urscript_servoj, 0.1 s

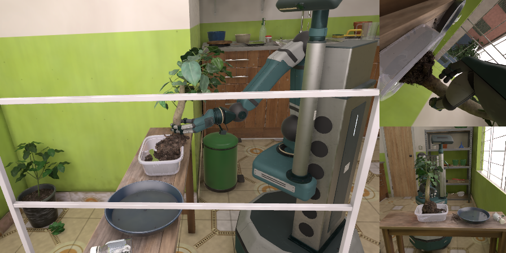R joints -65 -7 143 -44 -88, 303 439 143, 88 47 -5, -47 88 0, 51, tips 15 15 124, 24 81 126, 6 81 125. Torso joints 218. Camera -433 998 509, 71 -60 -38, -66 -75 -4
servoj([-1.1310, -0.1184, 2.5019, -0.7684, -1.5394])
rq_move(120)
set_thumb([0.015, 0.015, 0.124])
set_index([0.024, 0.081, 0.126])
set_middle([0.006, 0.081, 0.125])
set_torso([0.218])

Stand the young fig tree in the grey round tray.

rq_move(163)
set_thumb([0.016, 0.022, 0.123])
set_index([0.024, 0.075, 0.125])
set_middle([0.006, 0.074, 0.124])
